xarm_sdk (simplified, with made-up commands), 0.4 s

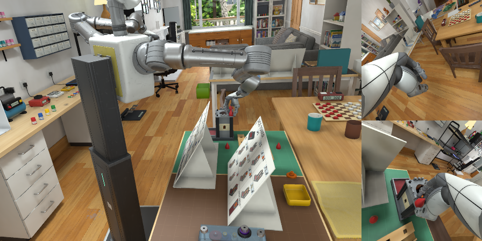R 549 -226 172, -4 4 -100, 7 100 4, 29, tips 15 28 134, 26 73 135, 6 73 135, -11 43 71. L 500 398 489, 0 0 -100, -100 10 0, 12, tips 16 -37 134, 26 -65 136, 7 -65 135, -11 -44 71. Base. Camera -540 -1134 769, 57 72 -40, 76 -65 -8
right.set_servo_cartesian([549.0, -225.5, 172.1, 177.6, -2.4, 175.9])
right.set_gripper_position(234)
right.move_thumb(14.9, 28.2, 134.0)
right.move_index(26.2, 72.9, 134.9)
right.move_middle(6.2, 73.0, 134.9)
right.move_ring(-10.7, 43.4, 71.0)
left.set_servo_cartesian([499.6, 397.6, 488.5, -179.9, -0.1, -95.5])
left.set_gripper_position(100)
left.move_thumb(16.2, -36.5, 134.1)
left.move_index(25.9, -65.1, 135.5)
left.move_middle(7.0, -64.8, 135.3)
left.move_ring(-10.6, -43.6, 71.1)
base.move(0.0, 0.0, 0.0)

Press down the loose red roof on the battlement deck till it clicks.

right.set_servo_cartesian([548.2, -224.8, 174.1, 178.8, -1.3, 175.9])
right.set_gripper_position(236)
right.move_thumb(14.7, 27.5, 133.7)
right.move_index(26.5, 73.7, 135.5)
right.move_middle(7.2, 73.0, 134.9)
right.move_ring(-10.7, 43.3, 70.8)
left.set_servo_cartesian([499.5, 397.5, 488.5, -179.8, -0.1, -95.5])
left.set_gripper_position(101)
left.move_thumb(16.3, -36.5, 134.2)
left.move_middle(7.0, -64.4, 135.3)
left.move_ring(-10.6, -43.8, 70.8)
base.move(0.2, 0.0, 0.0)
